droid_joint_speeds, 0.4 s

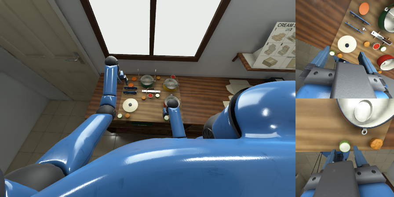R joints 9 -15 111 0 -96 -2, 340 -259 83, 0 0 -100, -13 -99 0, 54. L joints -14 40 70 0 -110 14, 633 74 266, 0 0 -100, 0 -100 0, 94. Torso joints 805. Base. Camera 94 -17 913, 48 -13 -87, -25 -97 0

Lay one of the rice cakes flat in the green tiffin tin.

[-0.01, -0.02, 0.01, 0.00, 0.02, 0.01, 0.43, 0.00, 0.00, 0.01, 0.00, -0.01, 0.00, 0.00, 0.000, 0.000, 0.000, 0.000]
